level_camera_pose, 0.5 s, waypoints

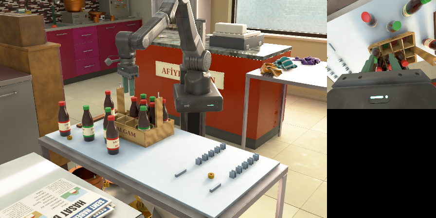R -160 464 1507, 0 100 0, -56 0 83, 43. Base. Camera 724, -1 34 94, 100 2 0
R460616627500600500444500583043 B500500500

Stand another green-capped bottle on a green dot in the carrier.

R436624629500600500445500584043
